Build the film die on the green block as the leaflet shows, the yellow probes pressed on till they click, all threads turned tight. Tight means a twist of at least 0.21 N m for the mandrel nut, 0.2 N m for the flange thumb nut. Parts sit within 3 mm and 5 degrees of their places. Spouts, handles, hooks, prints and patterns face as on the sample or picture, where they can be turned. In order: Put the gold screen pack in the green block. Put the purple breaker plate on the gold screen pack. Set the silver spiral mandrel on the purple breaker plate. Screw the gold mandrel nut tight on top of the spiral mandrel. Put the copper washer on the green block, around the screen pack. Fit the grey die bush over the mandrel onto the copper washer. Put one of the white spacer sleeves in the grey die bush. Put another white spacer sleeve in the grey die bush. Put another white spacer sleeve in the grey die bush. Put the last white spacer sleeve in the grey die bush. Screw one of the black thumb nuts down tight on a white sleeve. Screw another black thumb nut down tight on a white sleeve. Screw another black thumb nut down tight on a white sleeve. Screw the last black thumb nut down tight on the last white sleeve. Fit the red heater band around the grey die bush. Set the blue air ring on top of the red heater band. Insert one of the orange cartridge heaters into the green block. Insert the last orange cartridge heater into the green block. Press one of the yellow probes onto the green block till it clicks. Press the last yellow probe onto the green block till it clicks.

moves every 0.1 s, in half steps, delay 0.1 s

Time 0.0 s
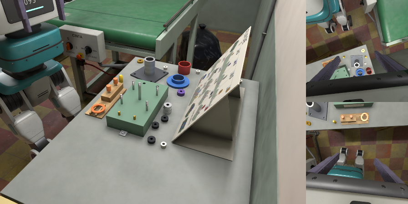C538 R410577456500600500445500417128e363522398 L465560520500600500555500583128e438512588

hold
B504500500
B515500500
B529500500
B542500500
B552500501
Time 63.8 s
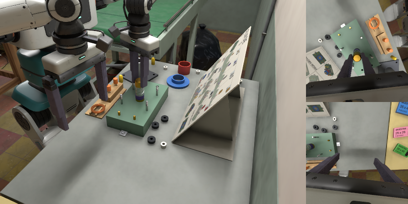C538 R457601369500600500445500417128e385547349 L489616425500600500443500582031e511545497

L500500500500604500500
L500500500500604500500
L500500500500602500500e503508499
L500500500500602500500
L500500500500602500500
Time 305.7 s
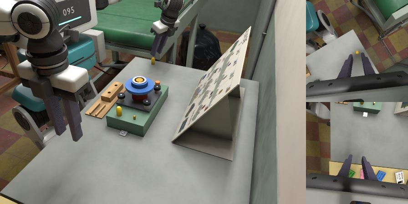C538 R452601349500600500591500459035e377536353 L505632512475594524571500570031e505569569

hold
hold
hold
L494514501
L491530504
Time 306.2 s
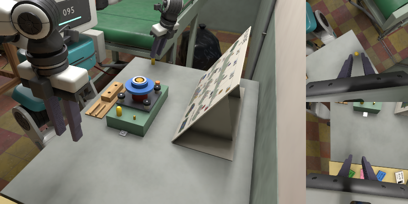C538 R452601349500600500591500459035e377536353 L505634513476594525571500570031e505569569

L490538508
L489538510498500499500
L490532508
L494522506
L498510503
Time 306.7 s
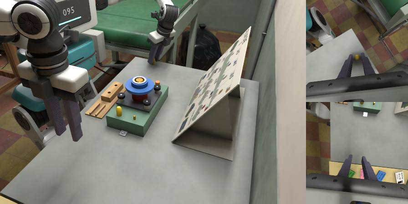C538 R452601349500600500591500460035e377536353 L503643515476594524571500570031e503571571

hold
hold
hold
L500500500500500500469
hold
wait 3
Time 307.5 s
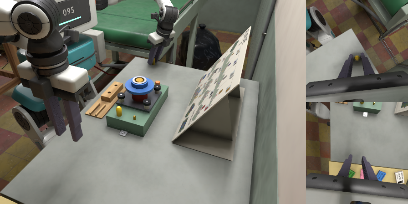C538 R452601349500600500591500459035e377536353 L502643515476594524571500570017e503571572

hold
L499488497
L499466497
L498440487500496500500
L495420471500488500500
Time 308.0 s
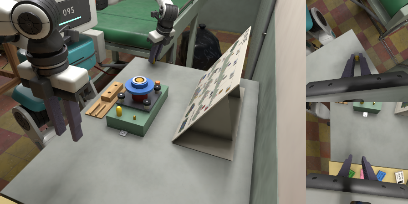C538 R452601349500600500591500459035e377536353 L502638514476594524571500571017e503570571

L491420447502480501500e527474460
L487432426502474501500
L485448411502470501500
L481464401500466500500
L482472397497464501500
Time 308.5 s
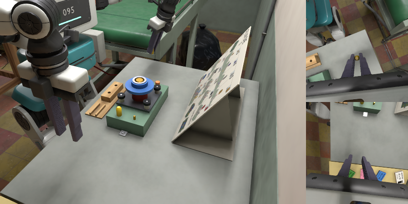C538 R452601349500600500591500459035e377536353 L499620496471594519553499584017e513564555

L483476398497462501500e523478432
L483476398499462502500
L482474397500464500500
L483474395498464499500
L483474398498464499500
